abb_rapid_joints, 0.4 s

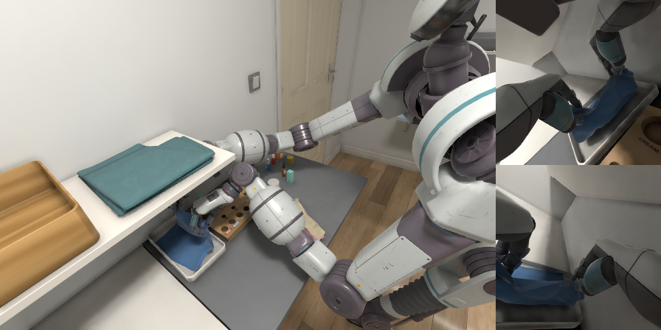R joints 70 21 -51 82 51 -45 -3, 862 71 129, 23 24 -94, 66 67 33, 0, tips 20 51 153, 30 62 155, 6 60 154. L joints 41 3 -28 107 -43 -98 58, 719 130 109, 23 24 -94, -66 -67 -34, 0, tips 22 -53 151, 30 -69 154, 6 -65 152. Torso joints 483. Base. Camera 351 606 755, 28 -78 -57, -96 -27 -9
T_ROB_R: MoveAbsJ [70.2,20.8,-50.8,82.3,50.5,-44.8,-3.0], vmax, fine, tool0;
T_ROB_R: g_MoveTo 0.0;
T_ROB_R: Set_thumb [20.1,50.7,153.1];
T_ROB_R: Set_index [30.3,62.4,154.8];
T_ROB_R: Set_middle [5.9,59.8,154.1];
T_ROB_L: MoveAbsJ [40.5,3.1,-27.9,106.9,-42.7,-97.7,57.8], vmax, fine, tool0;
T_ROB_L: g_MoveTo 0.0;
T_ROB_L: Set_thumb [21.5,-52.7,151.0];
T_ROB_L: Set_index [30.1,-69.2,154.2];
T_ROB_L: Set_middle [5.7,-64.5,152.2];
Set_torso [483.1];
Set_base [0.0,0.0,0.0];

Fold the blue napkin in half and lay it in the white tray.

T_ROB_R: MoveAbsJ [71.6,17.5,-52.2,77.9,49.5,-45.7,-3.2], vmax, fine, tool0;
T_ROB_R: Set_thumb [22.8,68.3,146.5];
T_ROB_R: Set_index [29.0,49.1,149.4];
T_ROB_R: Set_middle [6.4,55.1,151.8];
T_ROB_L: MoveAbsJ [40.6,4.2,-25.8,106.1,-39.2,-96.9,57.6], vmax, fine, tool0;
T_ROB_L: Set_thumb [22.7,-62.3,147.3];
T_ROB_L: Set_index [29.7,-59.5,150.6];
T_ROB_L: Set_middle [5.9,-63.1,151.6];
